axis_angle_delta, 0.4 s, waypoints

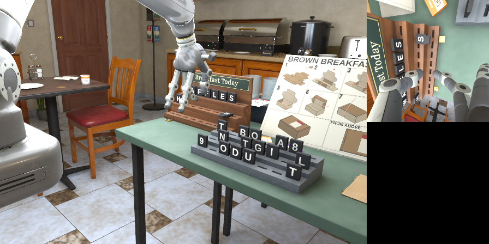R 730 55 138, 36 -2 -93, -93 7 -36, 22, tips 0 -24 176, 30 122 160, 0 22 179, -30 124 157. Base. Camera -73 -571 340, 72 63 -29, 66 -75 1

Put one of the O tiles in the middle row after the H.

position: -4.5 -14.2 -0.6; rotation: -0.05 0.98 0.19 1.5; gripper: 2.3; thumb: 0.0 0.0 0.0; index: 0.0 0.4 -0.4; middle: 0.0 0.0 0.0; ring: 0.0 -0.1 0.0
